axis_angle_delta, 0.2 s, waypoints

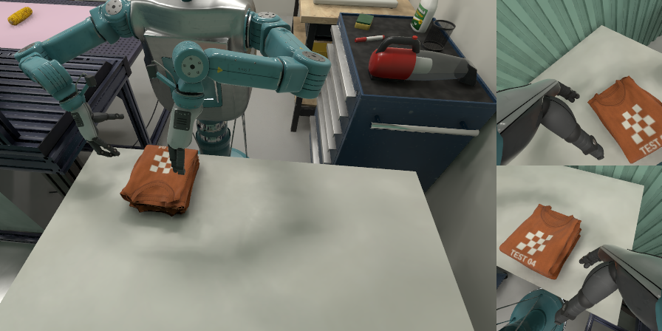R 419 -162 136, -52 42 -75, 84 7 -54, 96, tips 15 -12 123, 21 105 124, 4 106 126. L 522 101 239, -32 -17 -93, -94 -7 34, 96, tips 15 12 123, 21 -104 125, 4 -107 125. Base. Camera 968 343 751, -63 -11 -77, -18 98 1

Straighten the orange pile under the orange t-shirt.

right position: 0.5 -0.5 2.2; rotation: -0.42 -0.89 0.15 2.9; thumb: 0.0 0.0 0.0; index: 0.0 0.1 0.0; middle: 0.0 0.0 0.0
left position: -1.2 0.8 0.9; rotation: -0.35 -0.84 0.42 0.7; thumb: 0.0 0.0 0.0; index: 0.0 -0.2 0.0; middle: 0.0 0.0 0.0
base: 0.0 0.0 0.0
